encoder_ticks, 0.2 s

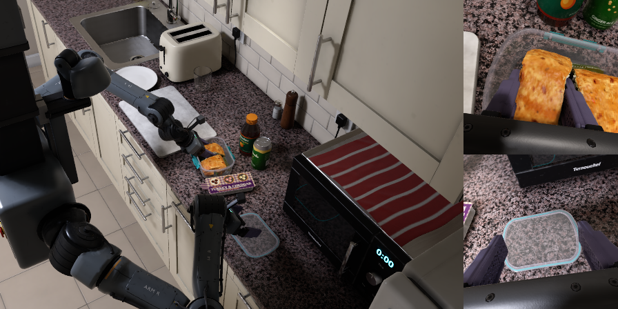R joints 58 57 -53 126 -77 -52 -41, 545 -250 116, 77 -1 -64, -1 -100 0, 94. L joints 94 36 -112 98 -38 -33 -49, 652 142 36, 70 -13 -70, -18 -98 0, 51. Torso joints 479. Base. Camera -83 -979 1318, 43 58 -69, 84 -55 7
2707,2691,1445,3483,1167,1458,1586,94,3121,2463,778,3167,1611,1675,1494,51,479,0,0,2048

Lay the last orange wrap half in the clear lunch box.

2707,2691,1445,3484,1167,1458,1586,94,3122,2462,779,3165,1609,1677,1494,62,479,0,0,2048
